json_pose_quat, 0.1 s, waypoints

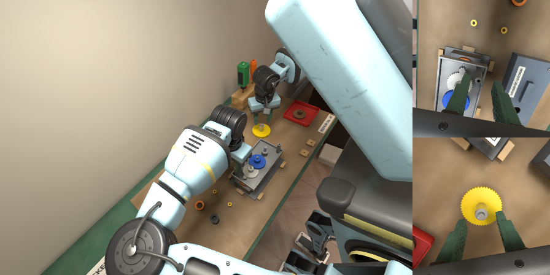R 473 -182 90, -1 0 -100, 65 76 0, 44. L 418 94 163, 1 0 -100, 100 -1 1, 32. Base. Camera 209 320 706, 51 -37 -78, -74 -65 -17
{"right": {"position": [0.473, -0.182, 0.090], "rotation": [0.003, -0.346, -0.938, 0.000], "gripper": 0.044}, "left": {"position": [0.418, 0.094, 0.163], "rotation": [0.003, 0.709, 0.705, 0.001], "gripper": 0.032}, "base": [0.000, 0.000, 0.000]}

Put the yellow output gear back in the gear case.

{"right": {"rotation": [0.003, -0.342, -0.940, 0.000]}, "left": {"position": [0.429, 0.118, 0.153], "rotation": [0.001, 0.707, 0.707, 0.001]}, "base": [0.000, 0.000, -0.001]}
